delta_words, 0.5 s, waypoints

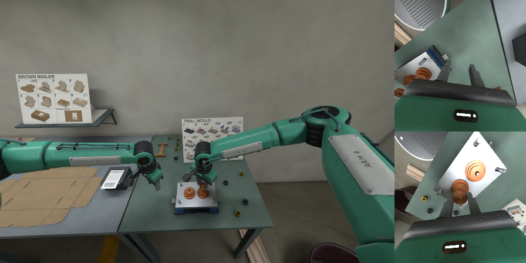R 29 570 352, 1 100 0, -79 1 61, 34. L -199 561 347, 0 100 0, -79 0 61, 45. Base. Camera 718, 0 59 81, 100 0 0

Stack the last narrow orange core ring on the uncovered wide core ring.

R down 9 tipaway 0 close 34 L right 1 tipaway 0 B500500500
